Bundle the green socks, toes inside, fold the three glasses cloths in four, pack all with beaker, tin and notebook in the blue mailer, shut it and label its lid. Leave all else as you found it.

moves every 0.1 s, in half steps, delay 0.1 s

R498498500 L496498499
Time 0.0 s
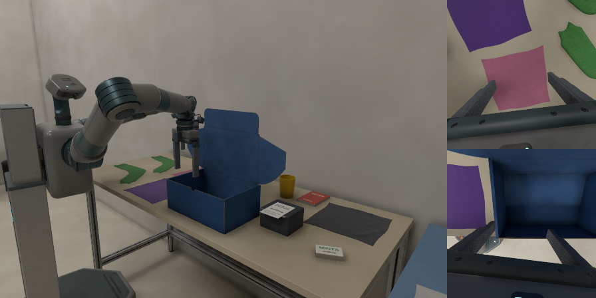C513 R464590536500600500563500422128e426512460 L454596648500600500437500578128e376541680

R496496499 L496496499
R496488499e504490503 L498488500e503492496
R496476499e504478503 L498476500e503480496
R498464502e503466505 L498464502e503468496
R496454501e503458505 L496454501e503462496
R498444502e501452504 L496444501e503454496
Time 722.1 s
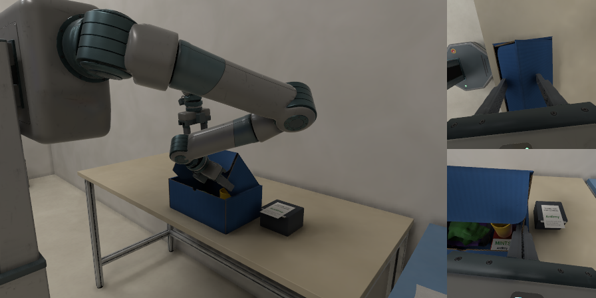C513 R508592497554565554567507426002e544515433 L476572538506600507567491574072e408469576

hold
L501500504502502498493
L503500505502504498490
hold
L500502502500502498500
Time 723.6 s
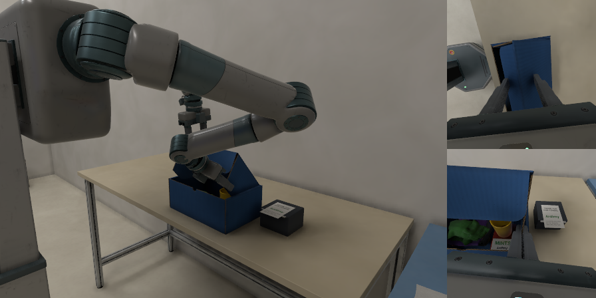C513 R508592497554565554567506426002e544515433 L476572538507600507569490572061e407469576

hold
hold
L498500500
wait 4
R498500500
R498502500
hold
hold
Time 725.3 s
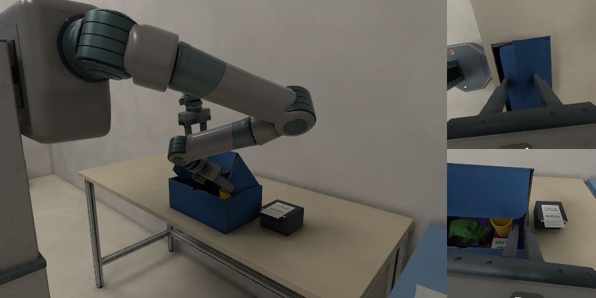C513 R506592495555562556567507427014e542522428 L476572538507600507569490572061e407469576

R468490441514498486500e477584432
R488490442512500488500e487564419
R520490444e505528396
R548490448500500498500e520496378
R564486463492498503500e534456388
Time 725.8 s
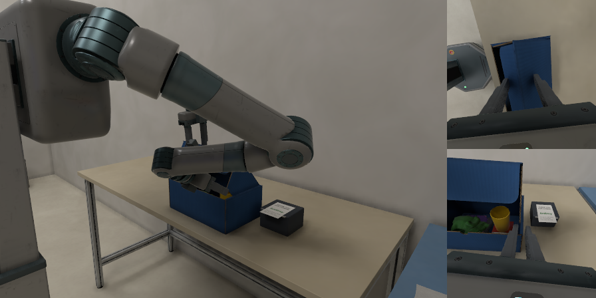C513 R504590483559554561568507427017e541534409 L476572538507600507569490572061e407469576

R568484476485494506503e541424415
R568480492481492507500
R565480499480494509500
R552482502483496508500
R536486499487496506500
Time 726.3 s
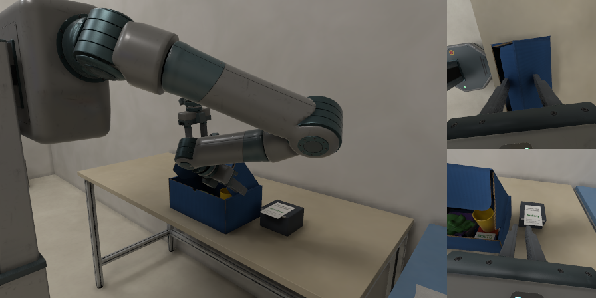C513 R519587479554563556571502430020e549517394 L476572538507600507569490572061e407469576

R518492501
hold
R500498500
hold
hold
L496504497502500498500
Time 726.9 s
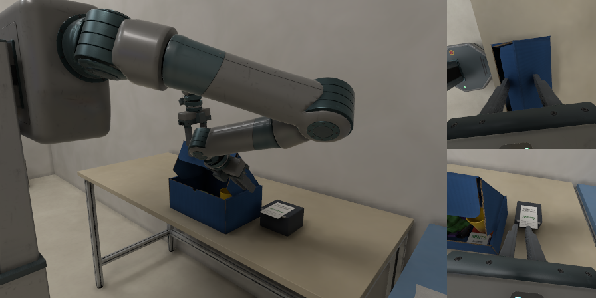C513 R523586479551567554572500431020e550513392 L476572538507600507569490572061e407469576

L495508495505500497500
L491516493507500493500
L487520490510502489500
L488524488512502490500
L488524488512500490500
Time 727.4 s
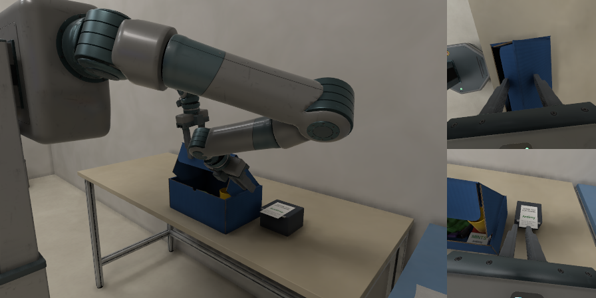C513 R523586479551567554572500431020e550513392 L475574537512599512568483571061e408470576

L487524490512500490500
L489524490512500488500
L489524490512502488500
L489524492512502488500e513524494
L489524492510500489500
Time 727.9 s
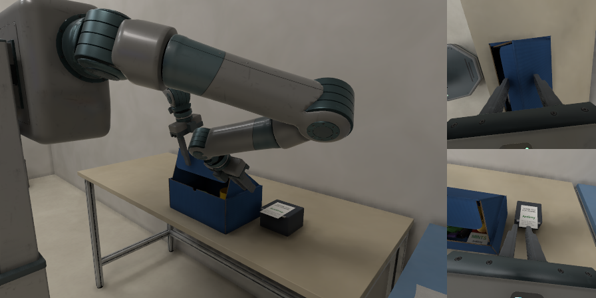C513 R523586479551567554572500431020e550513392 L473579535521595522566470569061e409474576

L491522493509500491500
L493516495507500493500
L495512495505500495500
L496508497503500496500
hold
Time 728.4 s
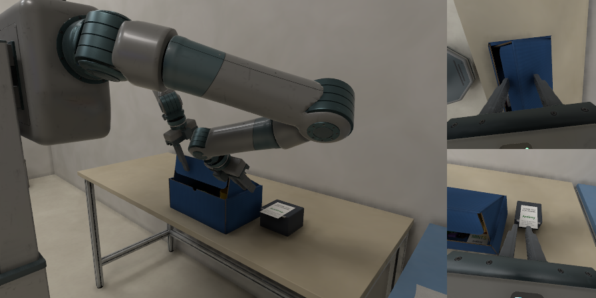C513 R523586479551567554572500431020e550513392 L472582534527592528564462567061e411478575

hold
hold
hold
L498504500502500498500
L496510497505500497500
L494516497507502493500
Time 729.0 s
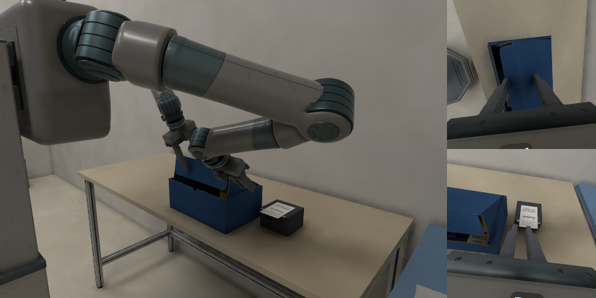C513 R523586479551567554572500431020e550513392 L471583533528592529563460566061e412479575

L493522495509502491500
L493526495512502490500
L491526495512500490500
L493524495512500490500
L493522495512500490500
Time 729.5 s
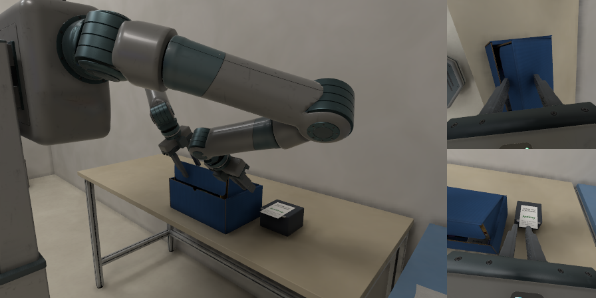C513 R523586479551567554572500431020e550513392 L470588532535586536560449562061e414488573

L494518497509500491500
R496498499 L494514497505500493500
L496506497503500496500
hold
L498500500
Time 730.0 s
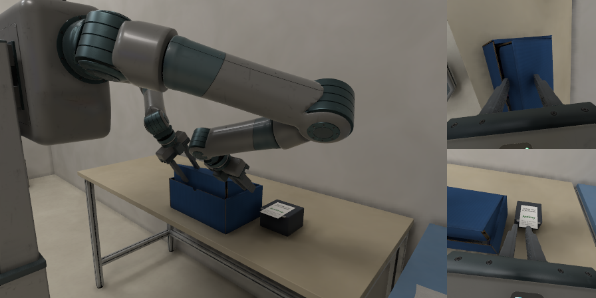C513 R523586479551567554572500431020e550513392 L470591532539583541557444559061e416493572

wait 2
L498500500495500503500e498488502
L496498499493500507500e495478505
L496498499488500512500
L496498499484500516500
L496498497481500518500
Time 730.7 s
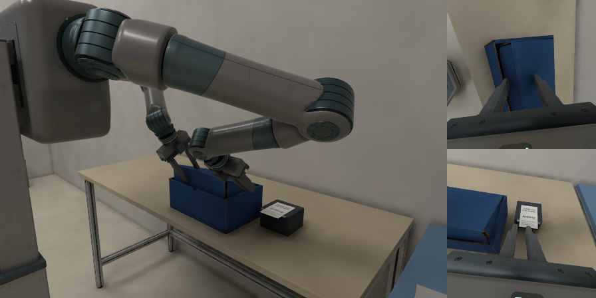C513 R523586479551567554572500431020e550513392 L470591532535586536560450562061e415488573

L496498497479500517503
L495498495479500519500
L493498495479500519503
L493500495479500519500
L491500493479500519505
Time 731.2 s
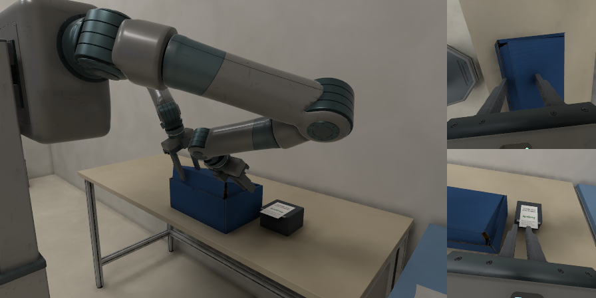C513 R523586479551567554572500431020e550513392 L469590531522595522566469568067e412482575

L491502493479500519500
L489502492479500519506e500488498
Re501496508 L487508490479500519500
L488514488479500519500
L489522490484500516500
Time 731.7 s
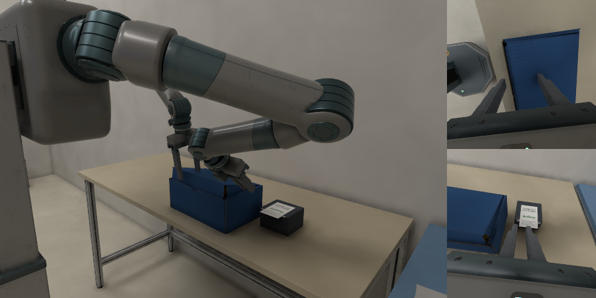C513 R523586479551567554572500431020e550513392 L467591529507600507569490571079e411480575

L489528492490500511500
L491526495495500505500
L493518495495500503500
L494510497
hold
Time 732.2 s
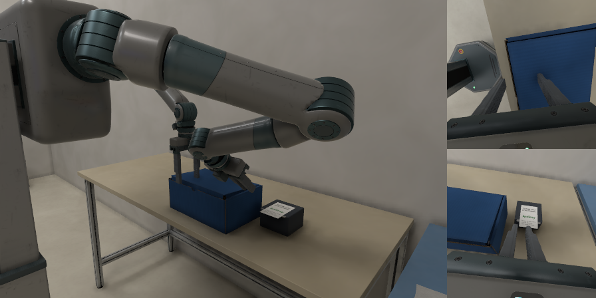C513 R523586479551567554572500431020e550513392 L466596528500600500570500572079e411484575

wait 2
L496502499
L496504499
L496506499
L496508499
L496508499
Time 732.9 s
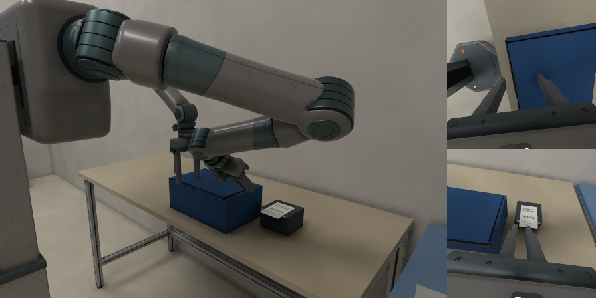C513 R523586479551567554572500431020e550512392 L466597528500600500570500572079e411485575

L496506499
L496506499
hold
L496504499
L496504499
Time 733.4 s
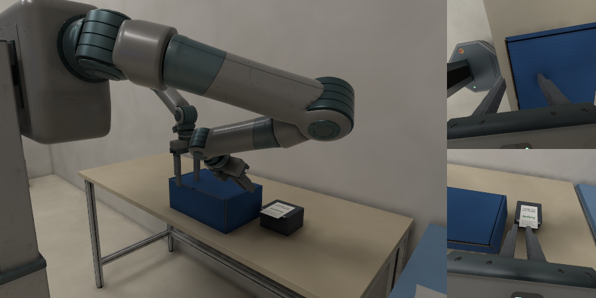C513 R523586479551567554572500431020e550512392 L466599528500600500570500572079e412486575

hold
L496504499
L496504499
L496506499
hold
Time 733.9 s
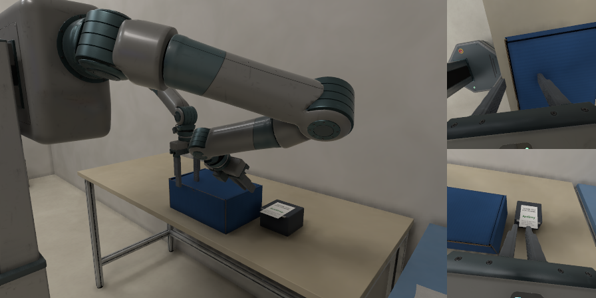C513 R523586479551567554572500431020e550512392 L466600528500600500570500572079e412486575

hold
R500502500497496493500 L496500499
R504506501494492487500 L496498499
R508512499489486480500 L496492499
R512514498488480474503 L496488501
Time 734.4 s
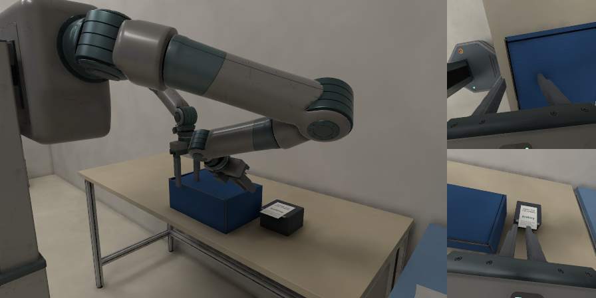C513 R524587479553565554575494434020e550513393 L466599528500600500570500572078e412486575

R515516496484476469500 L498484502
R515518496485474467500 L498482502
R517518496485474467500e492520485 L498480500
R517520496483474467500e491524478 L498482502
R515520496483474467500e491522480 L498482502
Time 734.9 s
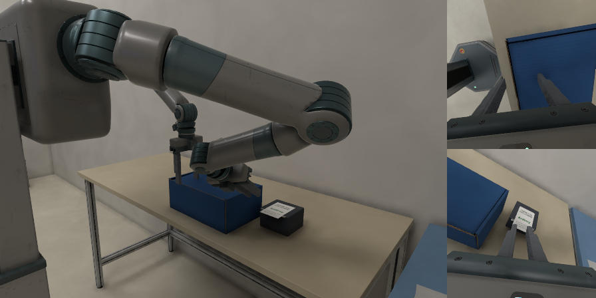C513 R528591478557559557581467452023e549516392 L466596528500600499570500572078e411484576

R514520498485474465503e490522482 L496484501
R514522500485474465500e492520487 L496484501502498500500
R512522502483474465500e494518489 L497486504502498500496
R512520504483476467500e493518493 L497486504
R510522503483478465500e489528490 L497486506500500500489
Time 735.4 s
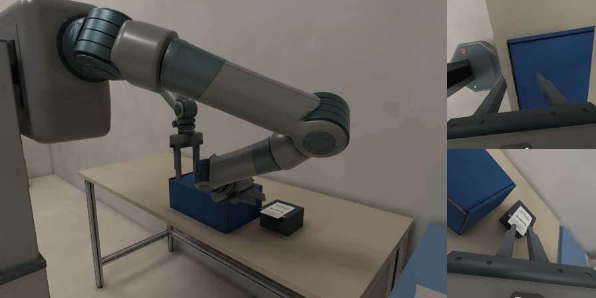C513 R532597479560551562577441474026e547520389 L466593529500600500569500572074e410481576

R511522506483480465500e490528503 L497486508
R509524505481482463500e492526513 L498488512500500500489
R509524507481482463500e488530510 L497490518
R509526507481482463500e487532508 L497490522500500500490
R511526506481482463500e488526512 L497490524
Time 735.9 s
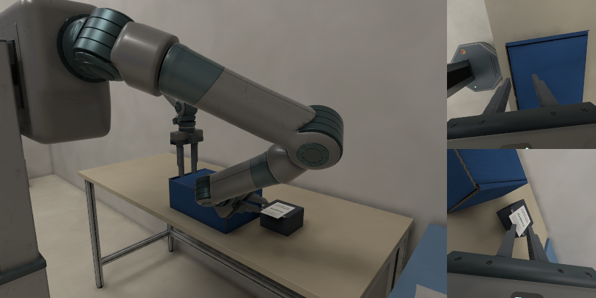C513 R535602480563542565559420495026e544527390 L466590532500600500569500572043e408479577

R509526505481482463500e488526514 L498488526500500500489
R509526505481484463500 L498490528
R507526507483484463500e488528512 L498490528500500500492
R509524507483484465500e488524510 L498490526
R507522507485484467500e487524504 L499490522500500498496
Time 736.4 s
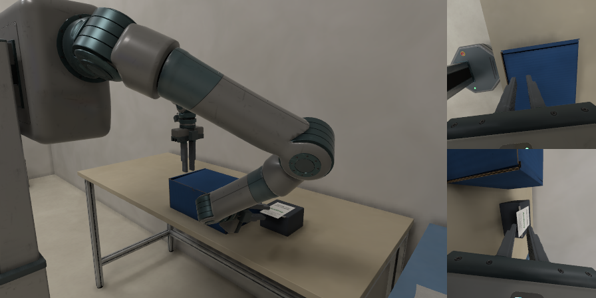C513 R537609482566533568534407513026e542533392 L466588538499600500569500572024e405478578

R505516507488488474500e491518505 L498492516
R501512504491492480500 L496494512500500500500
hold
hold
hold
